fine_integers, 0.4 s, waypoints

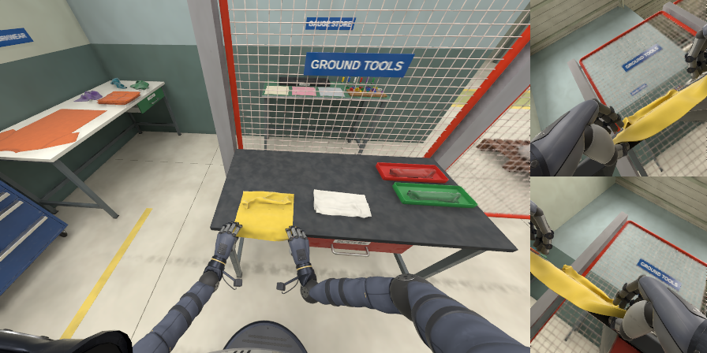R 506 -64 854, 84 24 -48, 46 14 88, 18, tips 15 31 124, 21 64 125, 4 66 125, -13 63 122, -27 65 110. L 503 157 855, 85 -21 -49, -47 11 -87, 25, tips 15 -27 124, 21 -67 126, 4 -67 125, -12 -68 122, -27 -70 109. Base. Head 5 45. Camera 131 7 1578, 70 6 -71, 9 -100 0
50600,-6354,85426,13692,18229,10736,1828,1497,3142,12367,2101,6388,12460,437,6551,12494,-1278,6300,12171,-2738,6517,10960,50257,15656,85472,-14054,17884,-10524,2549,1453,-2679,12403,2117,-6743,12553,430,-6712,12511,-1221,-6800,12182,-2735,-6975,10921,0,0,0,865,7858

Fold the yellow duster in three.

50730,-6323,86130,13654,18204,10767,2681,1475,2523,12397,2100,6743,12492,439,6739,12512,-1274,6776,12168,-2733,6968,10946,50292,15683,86187,-14031,17795,-10654,2570,1467,-2654,12406,2113,-6747,12524,428,-6729,12518,-1218,-6808,12179,-2790,-6940,10923,1,1,0,860,7858
